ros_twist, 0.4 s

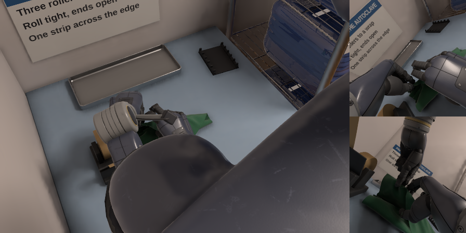R 485 83 906, 82 10 -57, 56 8 82, 42, tips 15 19 124, 24 75 125, 6 75 126, -10 40 66, -21 39 60. L 494 128 936, 16 -7 -98, -90 41 -17, 0, tips 15 -42 125, 26 -49 125, 4 -48 126, -10 -43 56, -22 -42 51. Base. Camera -54 265 1643, 57 -25 -78, -44 -90 -3

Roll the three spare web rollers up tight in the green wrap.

right_twist: {linear: {x: 0.039, y: 0.003, z: 0.002}, angular: {x: 0.00, y: 0.00, z: 0.00}}
right_gripper: {position: 0.042}
right_thumb: {thumb_x: 0.000, thumb_y: 0.000, thumb_z: 0.000}
right_index: {index_x: 0.000, index_y: 0.000, index_z: 0.000}
right_middle: {middle_x: 0.000, middle_y: 0.000, middle_z: 0.000}
right_ring: {ring_x: 0.000, ring_y: 0.000, ring_z: 0.000}
right_little: {little_x: 0.000, little_y: 0.000, little_z: 0.000}
left_twist: {linear: {x: 0.000, y: 0.000, z: 0.000}, angular: {x: 0.00, y: 0.00, z: 0.00}}
left_gripper: {position: 0.000}
left_thumb: {thumb_x: 0.000, thumb_y: 0.000, thumb_z: 0.000}
left_index: {index_x: 0.000, index_y: 0.000, index_z: 0.000}
left_middle: {middle_x: 0.000, middle_y: 0.000, middle_z: 0.000}
left_ring: {ring_x: 0.000, ring_y: 0.000, ring_z: 0.000}
left_little: {little_x: 0.000, little_y: 0.000, little_z: 0.000}
cmd_vel: {linear: {x: 0.000, y: 0.000}, angular: {z: 0.000}}
